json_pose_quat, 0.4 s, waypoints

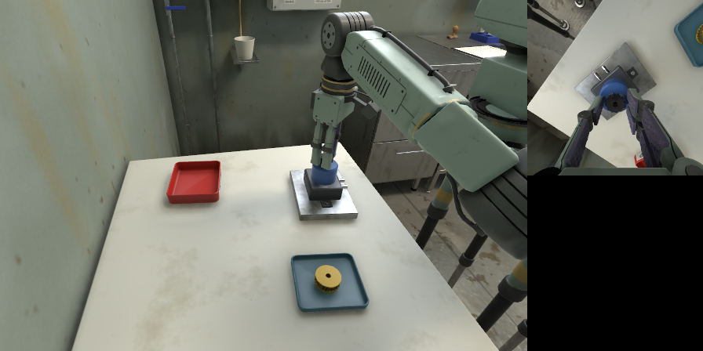R 537 -90 982, 0 -1 -100, 74 67 0, 38. Base. Camera 788 432 1340, -16 -79 -60, -98 20 1
{"arm": {"position": [0.537, -0.090, 0.982], "rotation": [0.002, 0.408, 0.913, -0.002], "gripper": 0.038}, "base": [0.000, 0.000, 0.000]}

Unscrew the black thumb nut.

{"arm": {"position": [0.537, -0.090, 0.981], "rotation": [0.002, 0.760, 0.650, -0.002]}}
